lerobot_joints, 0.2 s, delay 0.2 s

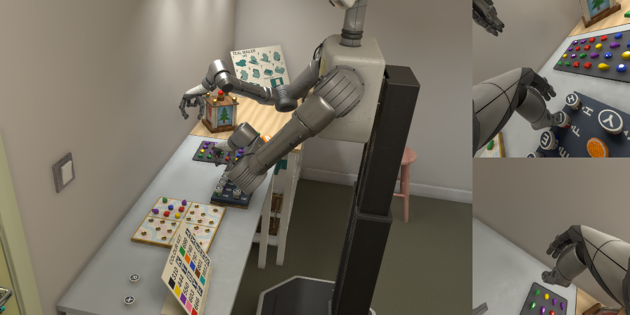R joints 24 37 -24 114 23 -86 40, 637 -280 252, 0 0 -100, 100 0 0, 39, tips 14 23 134, 25 78 135, 7 78 136, -11 44 71. L joints 39 4 -84 87 0 -66 71, 479 -199 75, 6 -4 -100, -86 51 -7, 38, tips 14 -24 133, 25 -79 136, 7 -79 136, -11 -43 71. Torso joints 877. Base. Camera 159 1407 990, 14 -87 -47, -98 -19 4
{"right_j1.pos": 24.3, "right_j2.pos": 36.7, "right_j3.pos": -23.9, "right_j4.pos": 113.9, "right_j5.pos": 23.3, "right_j6.pos": -86.0, "right_j7.pos": 39.5, "right_grip.pos": 38, "right_thumb_x.pos": 14.0, "right_thumb_y.pos": 22.9, "right_thumb_z.pos": 133.8, "right_index_x.pos": 25.3, "right_index_y.pos": 78.0, "right_index_z.pos": 135.4, "right_middle_x.pos": 7.1, "right_middle_y.pos": 78.5, "right_middle_z.pos": 135.6, "right_ring_x.pos": -10.8, "right_ring_y.pos": 43.5, "right_ring_z.pos": 70.9, "left_j1.pos": 39.5, "left_j2.pos": 4.2, "left_j3.pos": -83.7, "left_j4.pos": 86.8, "left_j5.pos": -0.3, "left_j6.pos": -66.5, "left_j7.pos": 70.9, "left_grip.pos": 37, "left_thumb_x.pos": 14.3, "left_thumb_y.pos": -24.2, "left_thumb_z.pos": 133.1, "left_index_x.pos": 25.2, "left_index_y.pos": -78.6, "left_index_z.pos": 135.7, "left_middle_x.pos": 7.0, "left_middle_y.pos": -78.7, "left_middle_z.pos": 135.7, "left_ring_x.pos": -10.7, "left_ring_y.pos": -43.2, "left_ring_z.pos": 71.1, "t1.pos": 877.1, "forward.pos": 0.0, "left.pos": 0.0, "turn_left.pos": 0.0}

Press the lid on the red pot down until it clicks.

{"right_j1.pos": 24.5, "right_j2.pos": 36.8, "right_j3.pos": -23.8, "right_j4.pos": 113.9, "right_j5.pos": 23.5, "right_j6.pos": -86.1, "right_j7.pos": 39.5, "right_grip.pos": 38, "right_thumb_x.pos": 13.7, "right_thumb_y.pos": 22.6, "right_thumb_z.pos": 133.9, "right_index_x.pos": 25.4, "right_index_y.pos": 78.0, "right_index_z.pos": 135.4, "right_middle_x.pos": 7.0, "right_middle_y.pos": 79.0, "right_middle_z.pos": 135.5, "right_ring_x.pos": -10.8, "right_ring_y.pos": 43.5, "right_ring_z.pos": 71.0, "left_j1.pos": 39.4, "left_j2.pos": 4.6, "left_j3.pos": -84.7, "left_j4.pos": 86.3, "left_j5.pos": -1.8, "left_j6.pos": -65.6, "left_j7.pos": 72.5, "left_grip.pos": 39, "left_thumb_x.pos": 13.6, "left_thumb_y.pos": -22.6, "left_thumb_z.pos": 134.2, "left_index_x.pos": 25.2, "left_index_y.pos": -78.5, "left_index_z.pos": 135.7, "left_middle_x.pos": 7.0, "left_middle_y.pos": -78.7, "left_middle_z.pos": 135.7, "left_ring_x.pos": -10.8, "left_ring_y.pos": -43.7, "left_ring_z.pos": 70.5, "t1.pos": 875.5, "forward.pos": 0.0, "left.pos": -0.1, "turn_left.pos": 0.0}
